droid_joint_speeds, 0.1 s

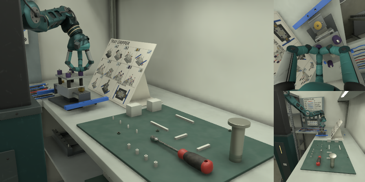R joints 45 40 58 -40 -101 -89, 385 -401 148, 0 0 -100, 80 60 1, 5, tips 0 -12 136, 8 5 136, -10 6 136. Torso joints 842. Base. Camera -711 -10 361, 82 -51 -26, -53 -85 0

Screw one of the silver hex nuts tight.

[0.09, 0.59, -1.21, 0.48, -0.44, 1.60, 1.00, 0.000, 0.000, 0.000, 0.000, 0.000, 0.000, 0.000, 0.000, 0.000, 0.000, 0.000, 0.000, 0.00]
